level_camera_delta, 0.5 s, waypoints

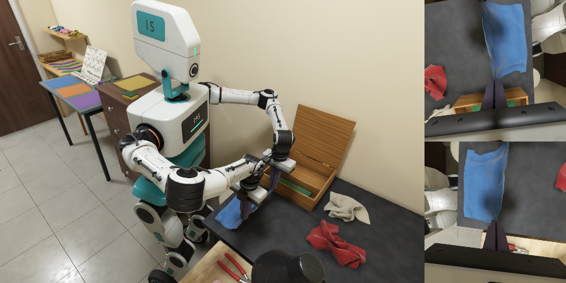R 123 772 597, -1 100 0, 74 1 -67, 2. L 266 771 753, -1 100 1, -74 -1 68, 2. Base. Camera 883, 0 58 82, 100 0 0

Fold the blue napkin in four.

R552554452500500499498 L553553451499500499498 B500500500
